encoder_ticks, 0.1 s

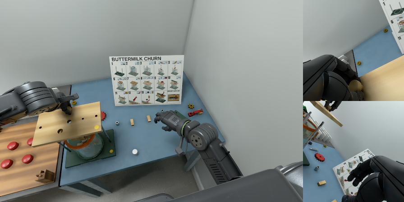R joints -21 15 -5 133 30 -50 -18, 403 -130 202, 37 21 -91, 78 45 42, 25, tips 12 20 104, 20 59 106, 5 58 106, -8 34 55, -18 33 50. L joints 80 56 -93 118 44 -76 85, 514 216 279, -2 -2 -100, -97 -26 3, 11, tips 12 -25 104, 19 -50 105, 5 -48 105, -9 -36 47, -18 -35 43. Torso joints 855. Base. Camera 126 -18 739, 60 -15 -79, -25 -97 0
1811,2223,1991,3565,2395,1476,1838,25,12,20,104,20,59,106,5,58,106,-8,34,55,-18,33,50,2960,2690,989,3394,2551,1182,3013,11,12,-25,104,19,-50,105,5,-48,105,-9,-36,47,-18,-35,43,855,0,0,2048

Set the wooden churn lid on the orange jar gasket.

1811,2223,1992,3569,2395,1473,1839,26,12,20,104,20,59,106,5,58,106,-8,34,55,-18,33,49,2977,2685,951,3388,2547,1197,3031,0,14,-40,99,18,-41,102,4,-42,102,-9,-36,46,-18,-36,43,854,0,0,2048
